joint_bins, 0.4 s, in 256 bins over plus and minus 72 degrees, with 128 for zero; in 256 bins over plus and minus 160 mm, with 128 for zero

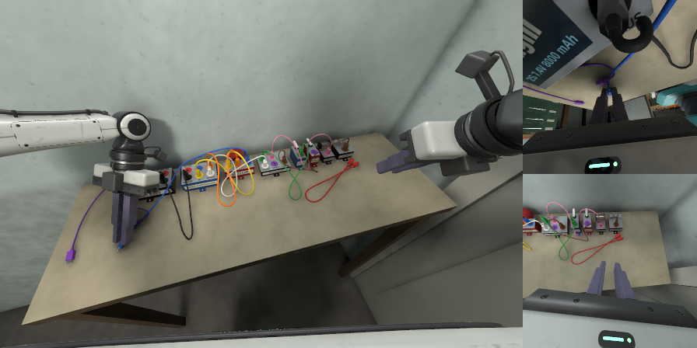R joints 127 78 -113 139 81 -79 62, 410 -289 1036, 47 0 -88, 0 -100 0, 21. L joints 95 43 -117 88 114 -105 25, 335 315 900, -65 19 -73, -28 -96 0, 11. Torso joints 372. Base. Head -2 50. Camera 147 -3 1337, 65 -3 -76, -4 -100 0

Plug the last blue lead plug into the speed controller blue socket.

128 128 128 128 128 128 128 41 134 129 126 130 132 126 128 0 127 128 128 128 128 128
